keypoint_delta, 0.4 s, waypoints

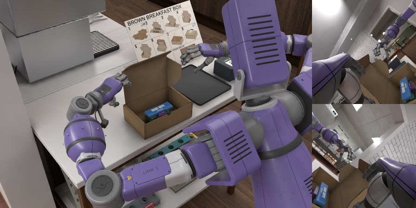R 129 720 1203, -73 68 -2, -64 -70 -32, 66, tips 15 6 125, 21 86 125, 4 87 125, -13 88 121. L -135 720 1014, 25 69 68, -51 69 -51, 66, tips 15 -6 125, 21 -87 125, 4 -87 125, -13 -88 121. Base. Camera 1783, -1 60 80, 100 2 0

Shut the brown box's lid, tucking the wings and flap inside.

R504487568496493414490467477t500497500i500505500m500504500r500503500 L433488518585491478527465503t500503500i500496500m500496500r500497500 B500500500
